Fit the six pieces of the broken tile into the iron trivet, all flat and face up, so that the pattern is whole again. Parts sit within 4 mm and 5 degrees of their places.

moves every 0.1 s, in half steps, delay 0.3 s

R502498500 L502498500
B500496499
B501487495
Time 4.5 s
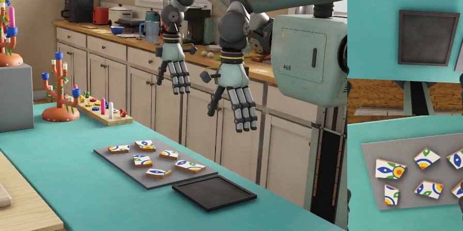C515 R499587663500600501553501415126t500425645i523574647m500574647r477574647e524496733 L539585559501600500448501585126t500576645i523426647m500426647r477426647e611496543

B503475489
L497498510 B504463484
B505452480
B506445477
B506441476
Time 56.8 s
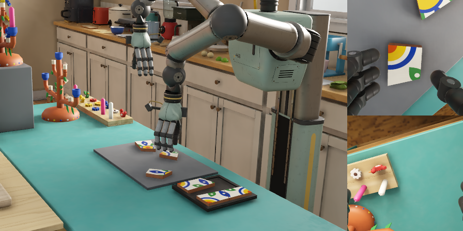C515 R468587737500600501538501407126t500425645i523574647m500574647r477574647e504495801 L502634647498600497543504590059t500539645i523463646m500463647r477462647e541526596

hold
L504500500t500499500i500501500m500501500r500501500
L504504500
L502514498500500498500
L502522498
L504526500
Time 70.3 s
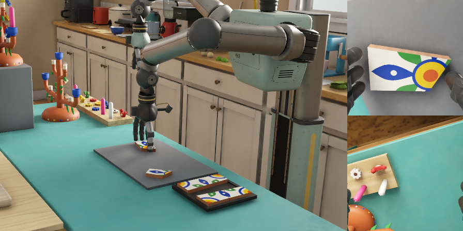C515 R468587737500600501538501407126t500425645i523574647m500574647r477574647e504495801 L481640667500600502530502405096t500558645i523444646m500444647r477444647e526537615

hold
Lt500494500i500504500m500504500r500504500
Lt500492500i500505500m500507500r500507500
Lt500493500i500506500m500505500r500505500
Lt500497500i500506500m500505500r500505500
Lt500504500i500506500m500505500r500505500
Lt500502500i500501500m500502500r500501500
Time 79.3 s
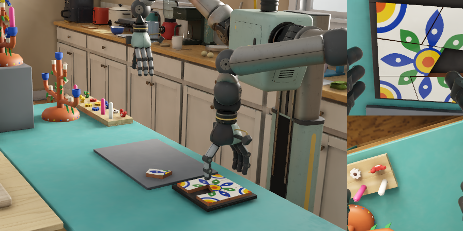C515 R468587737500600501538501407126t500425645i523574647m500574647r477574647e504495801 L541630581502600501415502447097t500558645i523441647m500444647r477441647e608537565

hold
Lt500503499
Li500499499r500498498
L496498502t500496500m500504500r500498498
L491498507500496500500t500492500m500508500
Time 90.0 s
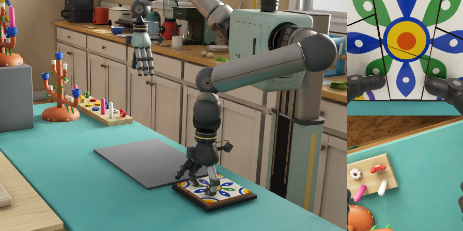C515 R468587737500600501538501407126t500425645i523574647m500574647r477574647e504495801 L525641570498600499548500412043t500531629i523400632m500471631r477402633e594541565

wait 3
L500496502
L500492502
L502478502
L502458502
L507436505
L519418512
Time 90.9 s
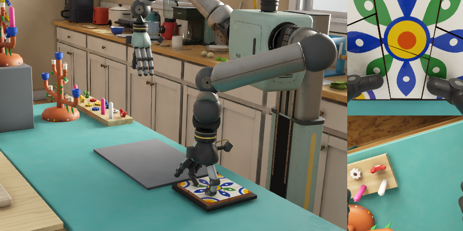C515 R468587736500600501538501407126t500425645i523574647m500574647r477574647e504495801 L525641570498600499548500412046t500532629i523401632m500469631r477398629e594541565

L537408522e536462502
L558410534502500498500e551454504
L569424541e555458508
L571446540e555464510
L558468532e541472510
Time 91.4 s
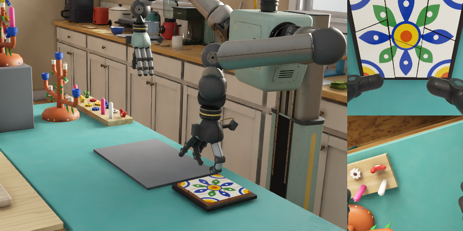C515 R468587736500600501538501407126t500425645i523574647m500574647r477574647e504495801 L529623573498600499548500412046t500532629i523401632m500469631r477398629e601535565

L534486520502500496500e521484504
L517496510e502492502
Le496490502
hold
hold
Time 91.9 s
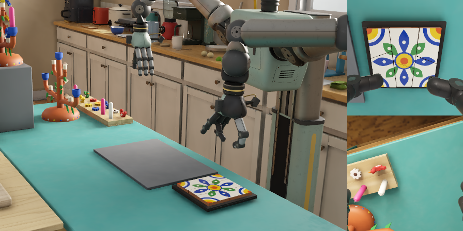C515 R469587737500600501538501407126t500425645i523574647m500574647r477574647e504495801 L544610581499600500548500412046t500532629i523401632m500469631r477398629e615528567

hold
hold
hold
hold
hold
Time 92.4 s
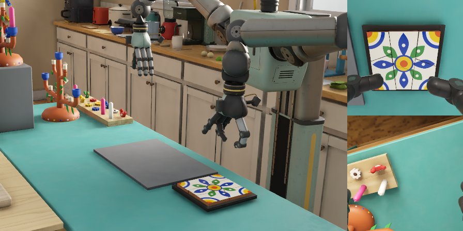C515 R468587737500600501538501407126t500425645i523574647m500574647r477574647e504496801 L545610581500600500548500412046t500532629i523401632m500469631r477398629e615527567

hold
hold
hold
hold
hold
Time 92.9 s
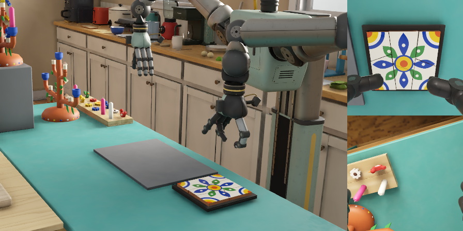C515 R468587736500600501538501407126t500425645i523574647m500574647r477574647e504496801 L545610581500600500548500412046t500532629i523401632m500469631r477398629e615527567

hold
hold
hold
hold
hold
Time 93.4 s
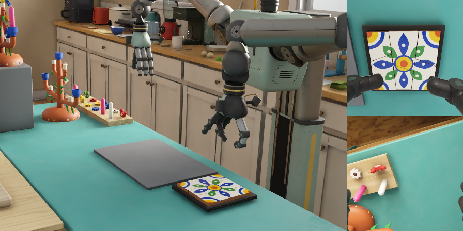C515 R468587737500600501538501407126t500425645i523574647m500574647r477574647e504496801 L545610581500600500548500412046t500532629i523401632m500469631r477398629e615527567

done
